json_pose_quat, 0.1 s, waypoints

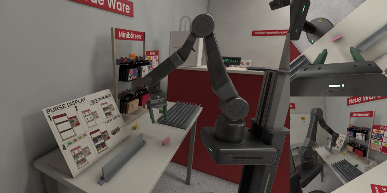R 433 -65 123, -17 30 -94, 89 46 -2, 76. Base. Camera 534 813 524, -2 -96 -29, -100 2 1
{"arm": {"position": [0.433, -0.065, 0.123], "rotation": [0.156, -0.514, -0.839, -0.086], "gripper": 0.076}, "base": [0.000, 0.000, 0.000]}

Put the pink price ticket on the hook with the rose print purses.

{"arm": {"position": [0.417, -0.041, 0.085], "rotation": [0.167, -0.414, -0.892, -0.074]}}
